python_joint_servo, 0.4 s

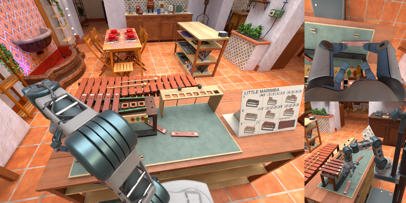R joints -78 32 11 90 0 79 -5, 352 431 224, 0 0 -100, 63 78 0, 68, tips 0 -43 157, 44 0 158, 0 44 158, -43 0 157. Torso joints 585. Base. Head -8 43. Camera 22 152 722, 73 -10 -68, -14 -99 0
arm.servo_j([-1.367, 0.560, 0.192, 1.579, 0.008, 1.375, -0.095])
arm.gripper.move(0.068)
arm.move_thumb(0.000, -0.043, 0.157)
arm.move_index(0.044, 0.000, 0.158)
arm.move_middle(0.000, 0.044, 0.158)
arm.move_ring(-0.043, 0.000, 0.157)
torso.move(0.585)
base.move(0.000, 0.000, 0.000)
head.move(-0.138, 0.749)

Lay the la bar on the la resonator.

arm.servo_j([-1.446, 0.631, 0.306, 1.781, -0.006, 1.057, -0.074])
torso.move(0.587)
